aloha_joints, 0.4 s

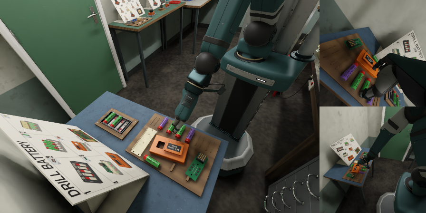R joints 2 21 131 -12 -22, 537 -14 71, 7 -23 -97, 96 27 1, 48, tips 15 3 124, 15 90 125, 6 43 74. Torso joints 636. Base. Camera 793 204 522, -42 -55 -72, -73 67 -8
[0.032, 0.372, 2.281, -0.202, -0.384, 0.50, 0.015, 0.003, 0.124, 0.015, 0.090, 0.125, 0.006, 0.043, 0.074, 0.636, 0.000, 0.000, 0.000]

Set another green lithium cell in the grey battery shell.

[0.023, 0.367, 2.285, -0.195, -0.376, 0.50, 0.015, 0.004, 0.124, 0.015, 0.090, 0.125, 0.006, 0.043, 0.074, 0.636, 0.000, 0.000, 0.000]
